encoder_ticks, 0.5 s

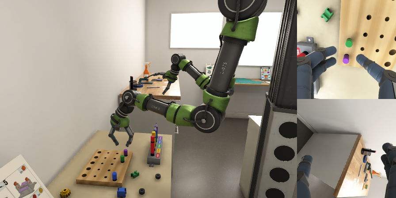R joints 18 3 121 0 -107 0, 569 -374 320, 80 -25 -54, 52 -16 84, 126, tips 0 -75 146, 12 74 147, -12 74 147. L joints -8 4 94 -17 -66 -151, 541 182 130, -6 -2 -100, 95 32 -7, 37, tips 0 27 145, 12 -27 147, -12 -26 146. Torso joints 755. Base. Camera 73 889 594, 40 -87 -28, -91 -42 0
2248,2078,3425,2050,836,2046,126,0,-75,146,12,74,147,-12,74,147,1959,2097,3119,1859,1296,328,37,0,27,145,12,-27,147,-12,-26,146,755,0,0,2048

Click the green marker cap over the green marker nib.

2247,2078,3425,2050,836,2046,126,0,-75,146,12,74,147,-12,74,147,1967,2102,3022,1846,1391,354,36,0,27,145,12,-27,147,-12,-27,146,755,0,0,2048
